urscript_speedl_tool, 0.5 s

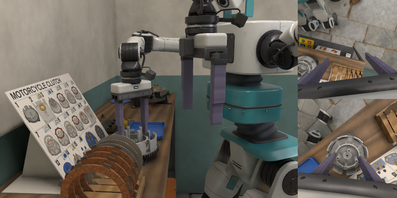R -57 290 883, 0 100 0, -78 0 -63, 83. L 111 151 604, 0 100 0, 28 0 -96, 128. Base. Camera 1196, 0 20 98, 100 2 0

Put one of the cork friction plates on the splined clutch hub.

speedl(in_tool([-0.023, -0.003, -0.093, 0.00, 0.00, -0.27]), a=5) # right
rq_move(170) # right
speedl(in_tool([0.000, 0.000, 0.000, 0.00, 0.00, 0.00]), a=5) # left
rq_move(0) # left
set_base([0.000, 0.000, 0.000])
